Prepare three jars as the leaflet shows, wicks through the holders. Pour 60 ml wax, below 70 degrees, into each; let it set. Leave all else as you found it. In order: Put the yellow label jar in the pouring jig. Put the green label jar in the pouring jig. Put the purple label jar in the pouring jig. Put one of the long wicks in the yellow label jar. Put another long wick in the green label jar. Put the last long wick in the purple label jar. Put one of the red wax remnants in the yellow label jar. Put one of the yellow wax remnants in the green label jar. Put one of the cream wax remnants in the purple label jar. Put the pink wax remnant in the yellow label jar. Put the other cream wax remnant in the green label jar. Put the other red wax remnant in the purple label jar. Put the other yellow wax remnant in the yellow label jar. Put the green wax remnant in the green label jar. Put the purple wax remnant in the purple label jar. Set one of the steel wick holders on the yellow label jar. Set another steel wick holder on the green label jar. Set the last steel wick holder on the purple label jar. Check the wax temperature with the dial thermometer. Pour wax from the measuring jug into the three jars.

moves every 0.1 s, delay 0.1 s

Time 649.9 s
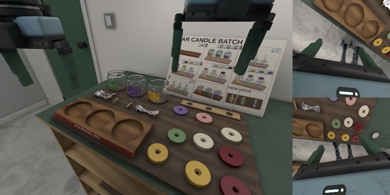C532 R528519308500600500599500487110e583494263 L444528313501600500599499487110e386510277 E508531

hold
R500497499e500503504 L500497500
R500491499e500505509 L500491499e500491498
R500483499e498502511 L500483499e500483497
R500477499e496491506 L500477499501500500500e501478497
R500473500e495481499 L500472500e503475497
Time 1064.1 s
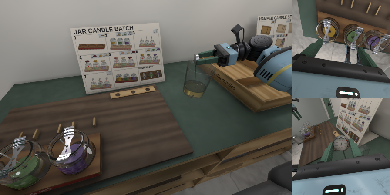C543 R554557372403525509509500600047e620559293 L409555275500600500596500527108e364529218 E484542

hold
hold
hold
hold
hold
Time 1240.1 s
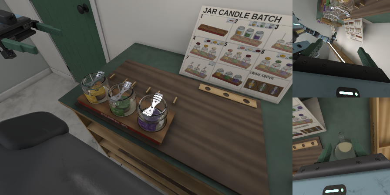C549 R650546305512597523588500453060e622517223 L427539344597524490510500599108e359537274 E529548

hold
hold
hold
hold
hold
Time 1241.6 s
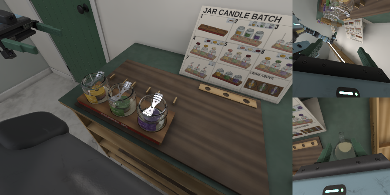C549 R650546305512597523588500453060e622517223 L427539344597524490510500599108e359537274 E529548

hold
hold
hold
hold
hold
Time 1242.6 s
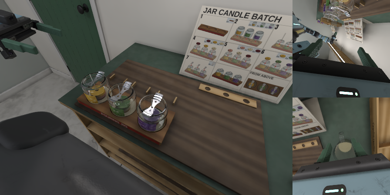C549 R650546305512597523588500453060e622517223 L427539344597524490510500599108e359537274 E529548

hold
hold
hold
hold
hold
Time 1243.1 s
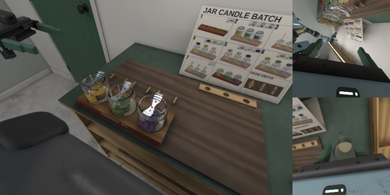C549 R650546305512597523588500453060e622517223 L427539344597524490510500599108e359537274 E529548

hold
hold
hold
hold
hold
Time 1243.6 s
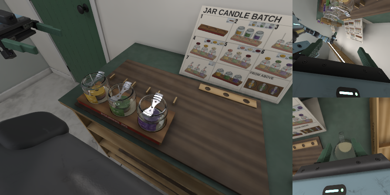C549 R650546305512597523588500453060e622517223 L427539344597524490510500599108e359537274 E529548

hold
hold
hold
hold
hold
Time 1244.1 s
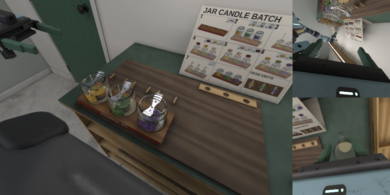C549 R650546305512597523588500453060e622517223 L427539344597524490510500599108e359537274 E529548

hold
hold
hold
hold
hold
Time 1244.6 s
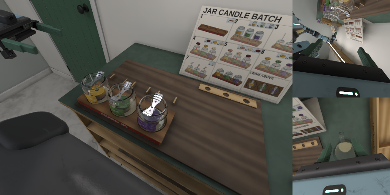C549 R650546305512597523588500453060e622517223 L427539344597524490510500599108e359537274 E529548

hold
hold
hold
hold
hold
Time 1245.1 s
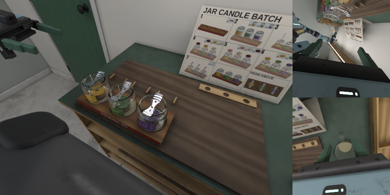C549 R650546305512597523588500453060e622517223 L427539344597524490510500599108e359537274 E529548

hold
hold
hold
hold
hold
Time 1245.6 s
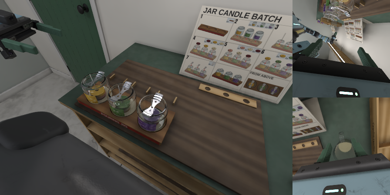C549 R650546305512597523588500453060e622517223 L427539344597524490510500599108e359537274 E529548

hold
hold
hold
hold
hold
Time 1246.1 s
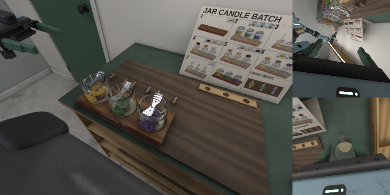C549 R650546305512597523588500453060e622517223 L427539344597524490510500599108e359537274 E529548

hold
hold
hold
hold
hold
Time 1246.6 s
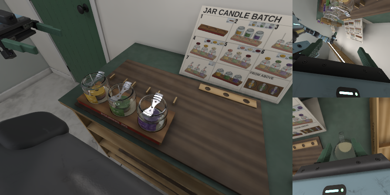C549 R650546305512597523588500453060e622517223 L427539344597524490510500599108e359537274 E529548

hold
hold
hold
hold
hold
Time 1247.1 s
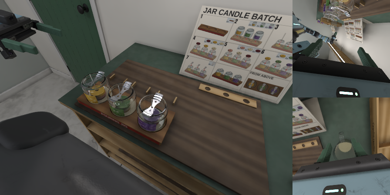C549 R650546305512597523588500453060e622517223 L427539344597524490510500599108e359537274 E529548

hold
hold
hold
hold
hold
